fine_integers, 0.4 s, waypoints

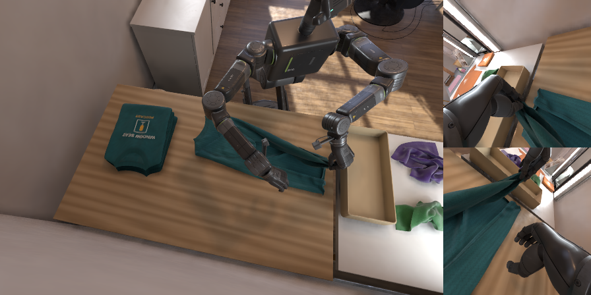R 589 -276 103, -3 -4 -100, 45 89 -5, 47, tips 15 16 124, 21 78 125, 4 79 125, -12 79 121, -27 81 109. L 601 -35 161, 1 0 -100, -92 -39 -1, 0, tips 15 -43 124, 23 -53 127, 2 -47 125, -13 -47 121, -27 -49 109. Base. Camera 805 -544 1070, -39 8 -92, 22 97 -1
58949,-27622,10271,-7187,-30369,759,4731,1521,1592,12405,2065,7794,12501,391,7852,12514,-1219,7891,12141,-2716,8135,10871,60054,-3511,16106,-26163,17271,-28,0,1522,-4326,12429,2252,-5322,12654,237,-4676,12460,-1278,-4713,12146,-2718,-4900,10948,0,0,0

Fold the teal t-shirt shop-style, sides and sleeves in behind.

58900,-27569,10343,-7184,-30373,769,4755,1535,1588,12413,2067,7802,12500,389,7779,12514,-1223,7859,12138,-2716,8139,10869,60038,-3403,16232,-26155,17311,-10,0,2000,-7847,10363,1834,-2838,11496,450,-3914,12026,-1278,-4708,12145,-2724,-4893,10948,-24,-4,6
